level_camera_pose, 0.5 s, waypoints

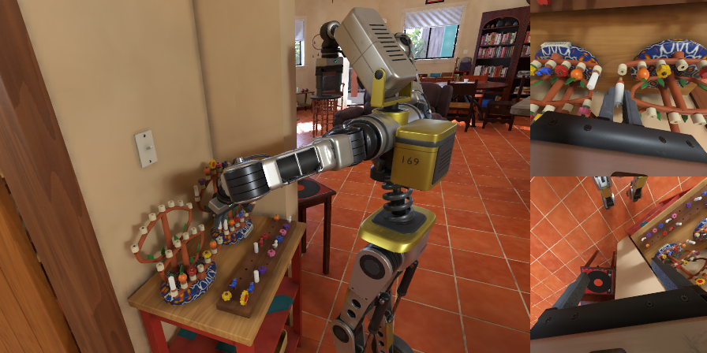R 240 127 1142, 0 100 0, -72 0 -69, 110. L -195 528 880, -34 91 25, -59 0 -81, 14. Base. Camera 1456, -2 38 92, 100 6 0
R560532536500600500428500431110 L451632470466591525441500419014 B500500500

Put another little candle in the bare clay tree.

R560532535 L450635471466591525441500419011
